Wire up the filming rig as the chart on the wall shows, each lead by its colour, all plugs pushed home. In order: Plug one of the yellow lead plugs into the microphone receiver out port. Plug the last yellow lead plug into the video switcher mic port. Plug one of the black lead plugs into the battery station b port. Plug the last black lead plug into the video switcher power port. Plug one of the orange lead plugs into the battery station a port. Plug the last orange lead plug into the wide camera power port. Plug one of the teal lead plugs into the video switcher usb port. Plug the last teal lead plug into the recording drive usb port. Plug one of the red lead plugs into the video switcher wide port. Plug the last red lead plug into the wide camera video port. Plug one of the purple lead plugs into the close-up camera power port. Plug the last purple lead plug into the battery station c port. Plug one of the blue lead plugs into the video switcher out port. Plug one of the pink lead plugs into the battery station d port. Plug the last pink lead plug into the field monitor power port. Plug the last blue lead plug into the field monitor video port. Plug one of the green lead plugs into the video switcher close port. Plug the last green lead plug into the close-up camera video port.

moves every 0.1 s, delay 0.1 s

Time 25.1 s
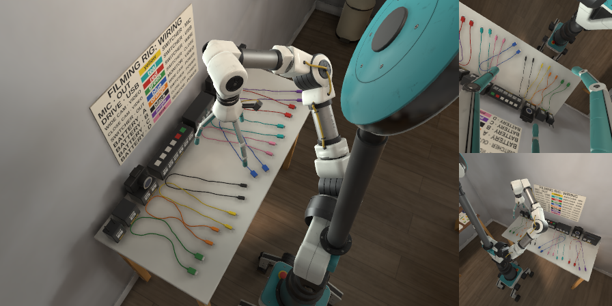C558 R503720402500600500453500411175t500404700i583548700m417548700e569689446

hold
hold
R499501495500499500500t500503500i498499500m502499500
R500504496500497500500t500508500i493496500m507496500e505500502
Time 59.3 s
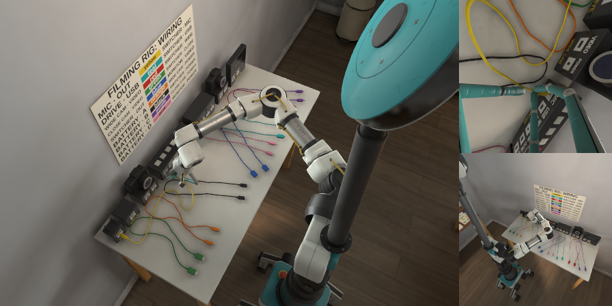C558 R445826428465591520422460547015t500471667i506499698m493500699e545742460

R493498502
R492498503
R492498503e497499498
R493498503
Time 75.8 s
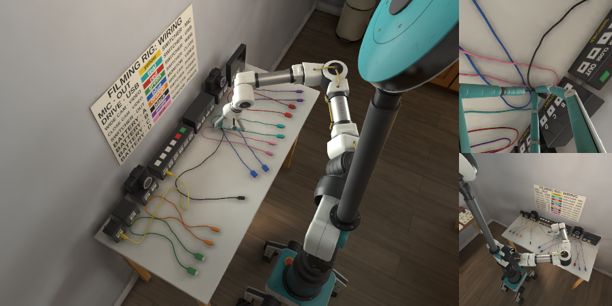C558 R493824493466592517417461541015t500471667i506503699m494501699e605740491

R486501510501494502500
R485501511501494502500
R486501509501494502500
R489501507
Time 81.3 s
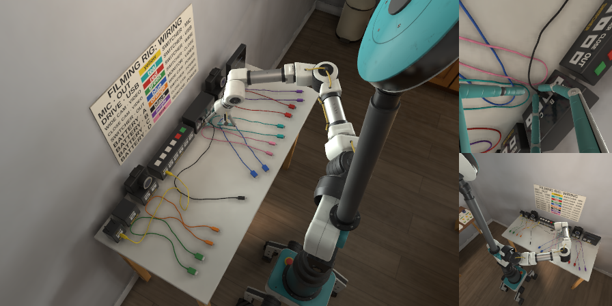C558 R482826500462591517417459537024t500471667i512507700m489507699e597742491

R508482493500501500500
R512478487500505499500
R514475479500510499500
R515478467500519499500
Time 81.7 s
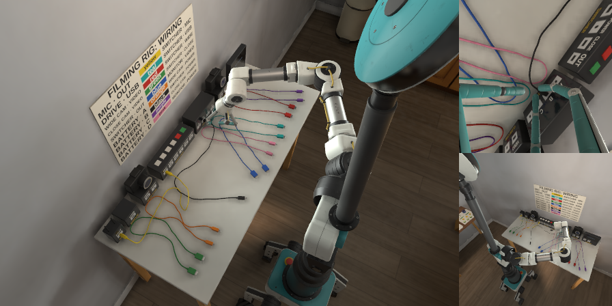C558 R485821498463591518418459539024t500471667i512507700m489507699e600739490

R514482455500529499500
R513488444500539499500e468475492
R511493437500546499500
R510497434500550500500
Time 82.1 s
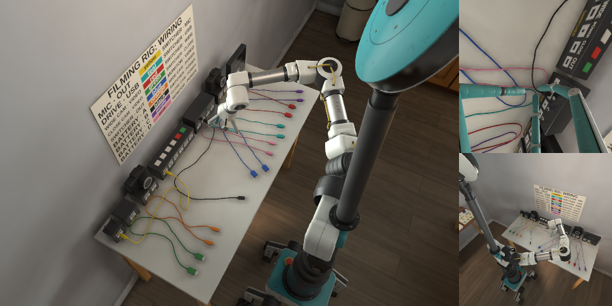C558 R489816487469591526430460559024t500471667i512507700m489507699e597734489

R510500433500552500500
R510501434500552500500e430485475
R510501435500552500500e430489471
R510501436500553500500e435492469
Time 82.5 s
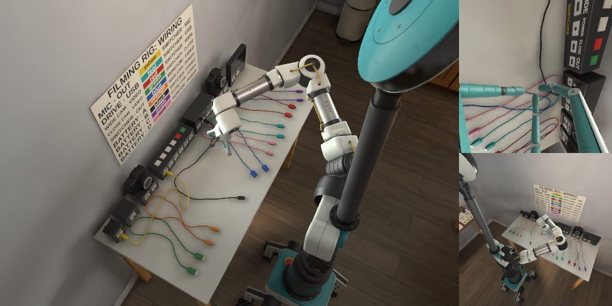C558 R494816465490592539478460589024t500471667i512507700m489507699e571725481

R509502437500553500500
R509502438500553500500
R510502439499552500500
R511501440499552501500
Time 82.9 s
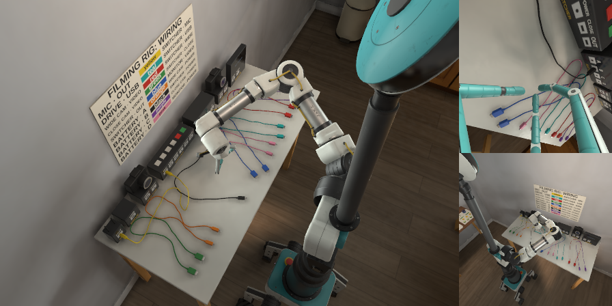C558 R499817445513592538530460587024t500471667i512507700m489507699e553725471

R512502441499552501500e469510480
R512503442500553501500
R512504443500553500500
R513507443500552500500
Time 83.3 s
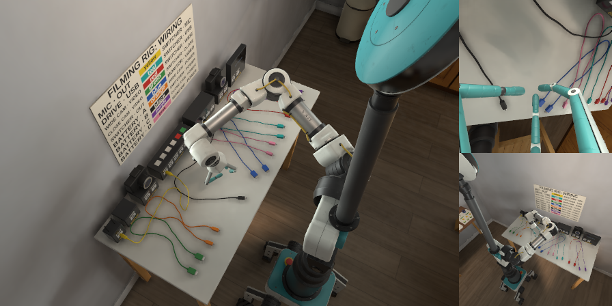C558 R503818428529592526568461562024t500471667i512507700m489507699e545727466

R514509444500551501500
R514510448500548501500e497511501
R513509454500543501500
R510508464499534501500
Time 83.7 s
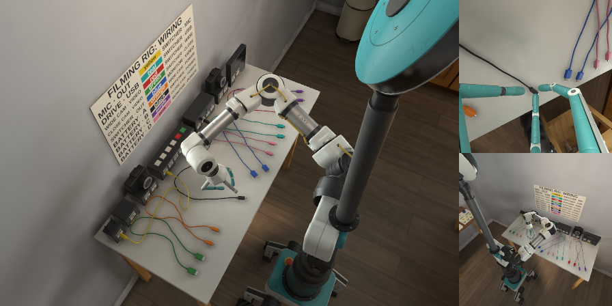C558 R508821409538592507591462515024t500471667i512507700m489507699e541731464

R508506474499524500500
R505503485499514500500
R503501492
hold
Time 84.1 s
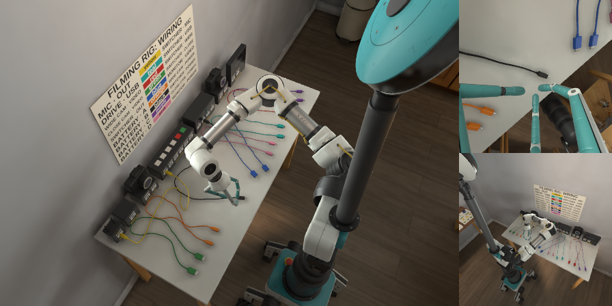C558 R510823398538593495591462486024t500471667i512507700m489507699e542733465

hold
hold
R500504505500498500500
R499509511500495500500
R498516520500492500500
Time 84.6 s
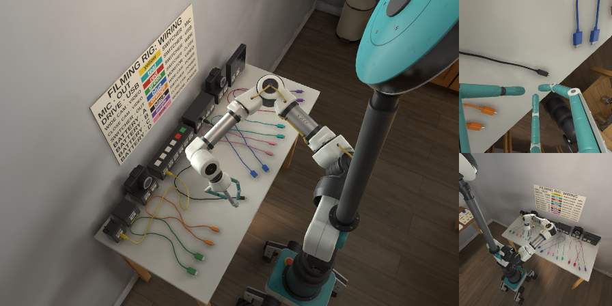C558 R511824398537593494591462485024t500471667i512507700m489507699e542733465

R498521524500489501500
R499522520500491501500
R501520513501494501500
R502515506501497500500
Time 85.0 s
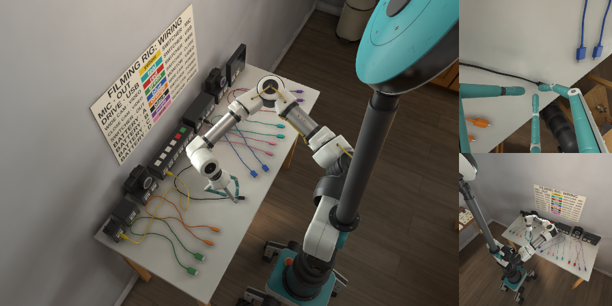C558 R510831406537593497593462495024t500471667i512507700m489507699e543737468

R503511502
R503506499
R502503499
hold
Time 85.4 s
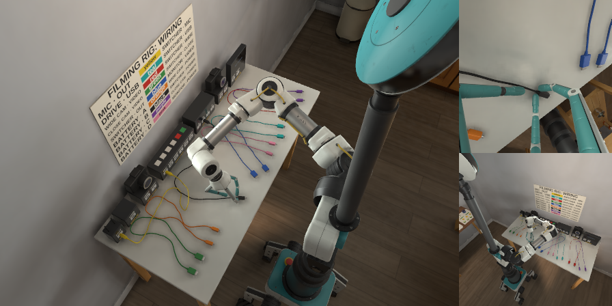C558 R511834407538593499593462496024t500471667i512507700m489507699e543739468

R501500499
hold
hold
Ri491495498m508495499
